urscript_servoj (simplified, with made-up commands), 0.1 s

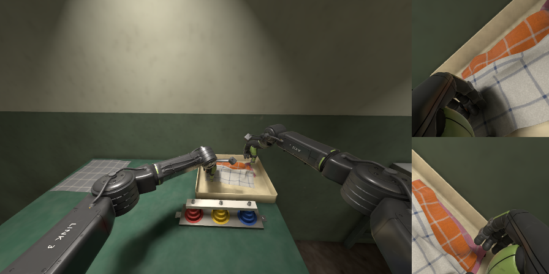R joints 94 26 -94 49 -89 53 -168, 711 -197 891, -1 7 -100, 97 23 1, 40, tips 15 19 125, 21 74 126, 4 74 125, -12 75 122, -28 77 109. L joints 84 7 -89 59 52 -62 57, 665 -8 820, 5 -1 -100, -100 8 -5, 36, tips 15 -20 124, 21 -72 125, 4 -70 125, -13 -71 122, -28 -73 109. Torso joints 306. Base. Camera 116 2 1306, 90 4 -44, 4 -100 0
right: servoj([1.6378, 0.4572, -1.6389, 0.8529, -1.5591, 0.9264, -2.9362])
right: rq_move(149)
right: set_thumb([0.015, 0.019, 0.125])
right: set_index([0.021, 0.074, 0.126])
right: set_middle([0.004, 0.074, 0.125])
right: set_ring([-0.012, 0.075, 0.122])
right: set_little([-0.028, 0.077, 0.109])
left: servoj([1.4600, 0.1199, -1.5512, 1.0323, 0.9086, -1.0773, 0.9897])
left: rq_move(160)
left: set_thumb([0.015, -0.020, 0.124])
left: set_index([0.021, -0.072, 0.125])
left: set_middle([0.004, -0.070, 0.125])
left: set_ring([-0.013, -0.071, 0.122])
left: set_little([-0.028, -0.073, 0.109])
set_torso([0.306])
set_base([0.000, 0.000, 0.0000])

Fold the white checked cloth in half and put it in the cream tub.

right: servoj([1.6377, 0.4568, -1.6388, 0.8519, -1.5588, 0.9265, -2.9369])
right: set_index([0.022, 0.074, 0.126])
right: set_middle([0.004, 0.075, 0.125])
right: set_ring([-0.013, 0.075, 0.122])
left: servoj([1.4568, 0.1160, -1.5523, 1.0226, 0.9037, -1.0638, 0.9807])
left: rq_move(139)
left: set_thumb([0.015, -0.017, 0.124])
left: set_index([0.021, -0.076, 0.125])
left: set_middle([0.004, -0.073, 0.126])
left: set_ring([-0.013, -0.073, 0.122])
left: set_little([-0.027, -0.075, 0.109])
set_base([0.000, 0.000, 0.0001])
